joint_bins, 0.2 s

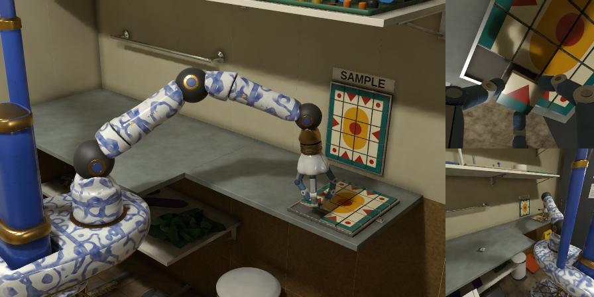R joints 21 51 -35 66 29 63 30, 536 -401 57, 10 -12 -99, 8 -99 13, 51, tips 0 -30 146, 30 17 146, -31 17 146. Torso joints 512. Base. Camera -657 -1302 838, 62 68 -39, 74 -67 1

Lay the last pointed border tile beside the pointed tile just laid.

128 128 128 128 128 128 128 64 128 128 128 128 129 128 128 128 128 128 129 121 128
